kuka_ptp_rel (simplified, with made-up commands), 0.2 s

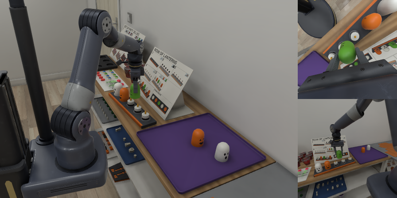R joints -48 35 79 0 66 59, 383 356 148, 0 -1 -100, 19 98 -1, 51. Torso joints 518. Base. Camera 108 -792 738, 26 84 -48, 96 -28 2

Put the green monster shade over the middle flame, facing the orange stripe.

PTP_REL {A1 -2.84, A2 2.32, A3 -2.78, A4 -0.02, A5 0.40, A6 2.40}
GRIP(48.4)
